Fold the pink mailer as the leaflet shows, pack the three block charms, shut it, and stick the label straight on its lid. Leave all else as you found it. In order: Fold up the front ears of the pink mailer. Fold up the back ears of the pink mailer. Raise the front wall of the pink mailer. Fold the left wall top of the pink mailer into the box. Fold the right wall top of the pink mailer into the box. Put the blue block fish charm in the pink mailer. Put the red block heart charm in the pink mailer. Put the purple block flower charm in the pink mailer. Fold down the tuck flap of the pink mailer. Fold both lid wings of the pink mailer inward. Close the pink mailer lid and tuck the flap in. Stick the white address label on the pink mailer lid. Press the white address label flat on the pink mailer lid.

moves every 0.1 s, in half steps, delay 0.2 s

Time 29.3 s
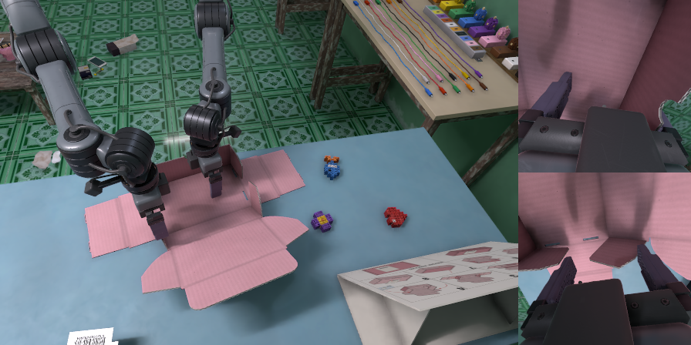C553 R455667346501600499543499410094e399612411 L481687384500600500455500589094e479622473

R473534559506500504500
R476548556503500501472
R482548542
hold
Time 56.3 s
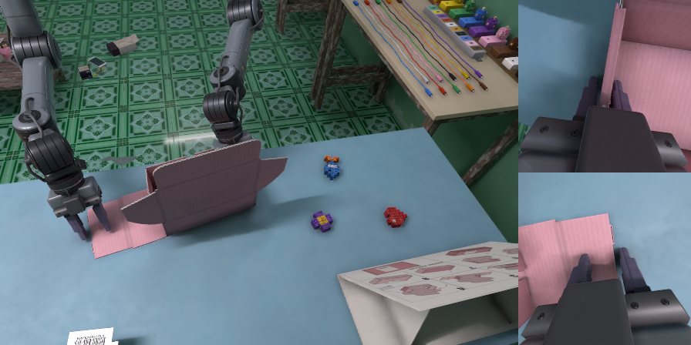C553 R418685342523591465409507458044e368632443 L506684382530589465410515460022e501625491

hold
hold
hold
hold
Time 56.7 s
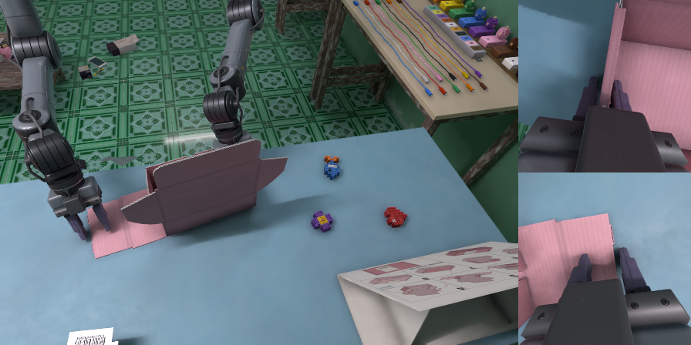C553 R418685342523591465409507458044e368632443 L506684382530589465410515460022e501625491

hold
hold
hold
R496504506
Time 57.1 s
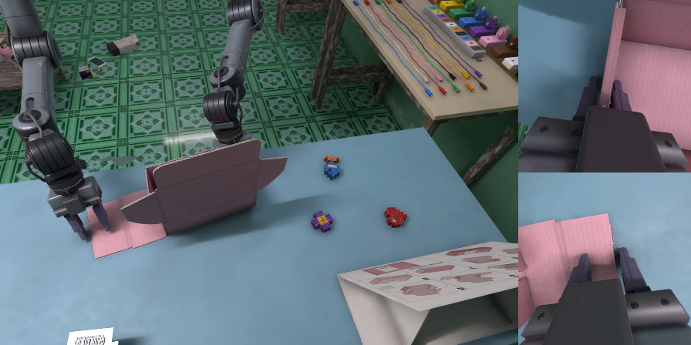C553 R418685342523591465409507459044e368632443 L506684382530589465410515460022e501625491

R510506515496500497500
R522504523492500497500
R519492522495500498500
R516478515
